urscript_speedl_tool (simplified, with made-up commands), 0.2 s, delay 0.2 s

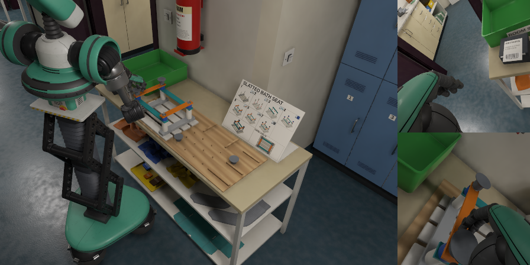R -347 1045 1601, 0 100 -1, 77 1 63, 47, tips 15 15 124, 23 78 125, 6 78 125, -10 40 63, -22 40 58. L -823 889 1700, 0 100 -1, -34 0 -94, 96, tips 15 12 123, 21 -106 124, 4 -106 125, -13 -107 122, -28 -104 102. Base. Camera 1220, 1 65 76, 100 -2 0

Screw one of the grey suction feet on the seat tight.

right: speedl(in_tool([0.003, -0.001, 0.004, 0.02, -0.01, -2.08]), a=5)
right: rq_move(129)
right: set_thumb([0.000, 0.000, 0.000])
right: set_index([0.000, 0.000, 0.000])
right: set_middle([0.000, 0.000, 0.000])
right: set_ring([0.000, 0.000, 0.000])
right: set_little([0.005, -0.002, 0.006])
left: speedl(in_tool([0.000, 0.000, 0.000, 0.00, 0.00, 0.00]), a=5)
left: rq_move(0)
left: set_thumb([0.000, 0.000, 0.000])
left: set_index([0.000, 0.000, 0.000])
left: set_middle([0.000, 0.000, 0.000])
left: set_ring([0.000, 0.000, 0.000])
left: set_little([0.000, 0.000, 0.000])
set_base([0.000, 0.000, 0.00])
